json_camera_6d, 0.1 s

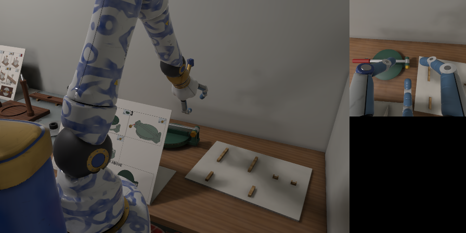R 62 -61 1045, 27 35 90, 68 59 -44, 60, tips 0 -38 147, 33 19 146, -33 19 146. Base. Camera 640, 1 -90 -44
{"arm": {"position": [0.062, -0.061, 1.045], "rotation": [0.683, -0.725, 0.082, 0.679, 0.590, -0.436], "gripper": 0.060, "thumb": [0.000, -0.038, 0.147], "index": [0.033, 0.019, 0.146], "middle": [-0.033, 0.019, 0.146]}, "base": [0.000, 0.000, 0.000]}

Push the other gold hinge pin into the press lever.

{"done": true}
